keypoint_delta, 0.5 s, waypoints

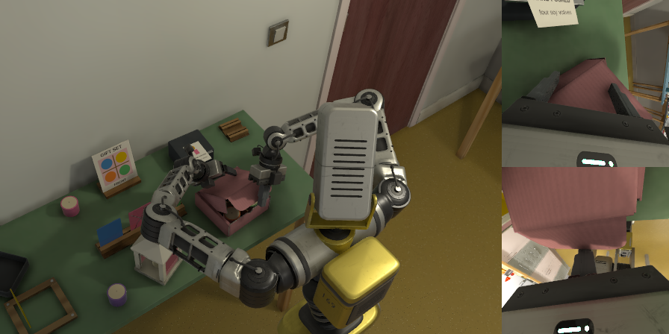R 139 1450 1079, -11 87 -48, 76 39 52, 0. L 9 1505 1212, 48 75 45, 84 -55 1, 92. Base. Camera 1592, 6 76 64, 100 -7 0

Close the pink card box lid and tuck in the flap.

R498495507496498498503501502 L504507498497508495502499496 B500500500
